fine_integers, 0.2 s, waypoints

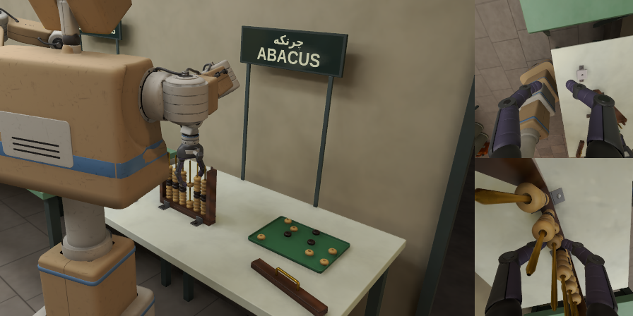R 433 -89 125, 1 0 -100, -74 67 0, 24, tips 0 -20 146, 0 20 147. L 359 329 284, 0 0 -100, 89 -45 0, 39, tips 0 28 146, 0 -28 147. Base. Camera -742 -667 712, 88 31 -35, 34 -94 4
43284,-8855,12512,-12674,28673,6,2353,0,-2038,14577,0,1975,14705,35860,32926,28361,26728,16491,-46,3921,0,2818,14593,0,-2763,14705,0,0,0

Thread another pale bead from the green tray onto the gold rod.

43247,-8931,13670,-12530,28741,-103,3640,0,-2838,14577,0,2875,14705,35867,32976,28346,26787,16456,-16,3910,0,2754,14595,0,-2773,14700,0,2,0
